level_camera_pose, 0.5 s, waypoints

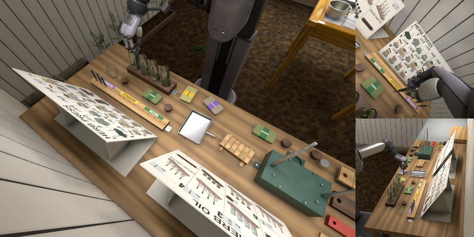R -148 421 519, 0 100 0, -58 0 -82, 2, tips 13 31 105, 19 46 105, 6 46 106, -8 35 50. Base. Camera 652, 0 87 49, 100 0 0
R463605380500600500442500418002t500500500i500500500m500500500r500500500 B500500500

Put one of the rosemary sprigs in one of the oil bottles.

R487607382500600500442500418000t499506498i500499500m500496498
